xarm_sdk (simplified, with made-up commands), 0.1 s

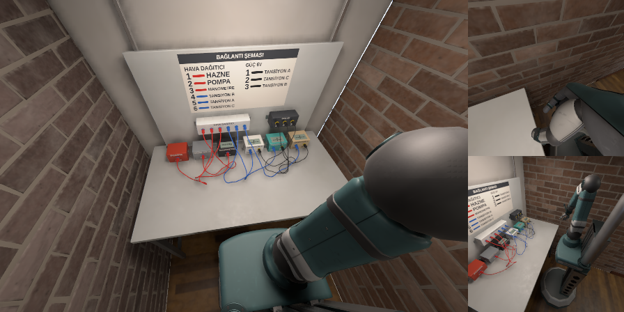R 217 -366 235, 63 -3 -78, -61 -63 -47, 22, tips 15 21 124, 15 73 125, 6 43 74. Base. Head -7 50. Camera 16 164 811, 64 -8 -77, -12 -99 0
arm.set_servo_cartesian([217.1, -365.8, 235.4, -148.8, -24.8, -58.3])
arm.set_gripper_position(198)
arm.move_thumb(14.8, 20.8, 124.3)
arm.move_index(14.9, 73.2, 125.1)
arm.move_middle(5.8, 43.1, 74.1)
base.move(0.0, 0.0, 0.0)
head.move(-6.8, 50.1)

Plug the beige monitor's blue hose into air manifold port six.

finish()
